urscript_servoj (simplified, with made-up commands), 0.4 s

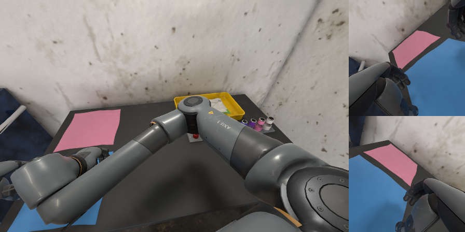R joints 79 16 -81 113 46 -110 124, 427 135 864, 1 0 -100, 96 -28 1, 48, tips 17 14 123, 26 79 124, 6 79 125, -15 79 121. L joints -24 79 13 136 62 -55 25, 463 337 863, 1 0 -100, -96 26 -1, 48, tips 17 -15 124, 26 -79 125, 6 -79 124, -15 -80 121. Torso joints 551. Base. Camera 127 -31 1312, 68 -28 -68, -38 -92 0
right: servoj([1.3728, 0.2778, -1.4116, 1.9791, 0.7986, -1.9156, 2.1599])
right: rq_move(127)
right: set_thumb([0.017, 0.014, 0.123])
right: set_index([0.026, 0.079, 0.124])
right: set_middle([0.006, 0.079, 0.125])
right: set_ring([-0.015, 0.079, 0.121])
left: servoj([-0.4139, 1.3838, 0.2352, 2.3730, 1.0859, -0.9564, 0.4408])
left: rq_move(128)
left: set_thumb([0.017, -0.015, 0.124])
left: set_index([0.026, -0.079, 0.125])
left: set_middle([0.006, -0.079, 0.124])
left: set_ring([-0.015, -0.080, 0.121])
set_torso([0.551])
set_base([0.000, 0.000, 0.0000])

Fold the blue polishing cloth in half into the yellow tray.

right: servoj([1.4442, 0.2349, -1.5297, 1.9316, 0.8440, -1.8094, 2.2601])
right: set_index([0.027, 0.080, 0.124])
right: set_middle([0.006, 0.080, 0.125])
right: set_ring([-0.016, 0.079, 0.121])
left: servoj([-0.3939, 1.3634, 0.0972, 2.3455, 0.9706, -0.8843, 0.4636])
left: set_thumb([0.017, -0.014, 0.123])
left: set_index([0.026, -0.080, 0.125])
left: set_ring([-0.016, -0.079, 0.121])
set_base([0.000, 0.000, -0.0005])
